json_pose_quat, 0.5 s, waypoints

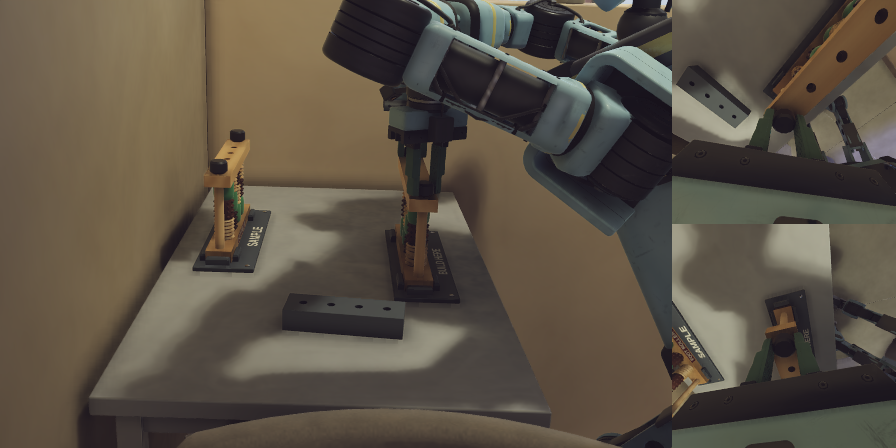R 511 -63 175, 0 0 -100, -86 -50 0, 29. L 385 146 175, 0 0 -100, -52 -86 0, 29. Base. Camera -129 1238 504, 50 -81 -31, -85 -53 3
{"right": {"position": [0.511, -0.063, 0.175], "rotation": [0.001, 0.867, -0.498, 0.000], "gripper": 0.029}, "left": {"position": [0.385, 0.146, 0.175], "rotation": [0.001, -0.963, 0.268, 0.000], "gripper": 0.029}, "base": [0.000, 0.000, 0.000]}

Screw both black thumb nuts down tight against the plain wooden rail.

{"right": {"position": [0.511, -0.062, 0.176], "rotation": [-0.004, 0.486, -0.874, 0.000], "gripper": 0.017}, "left": {"position": [0.385, 0.145, 0.176], "rotation": [0.000, -0.688, 0.725, 0.000], "gripper": 0.017}}
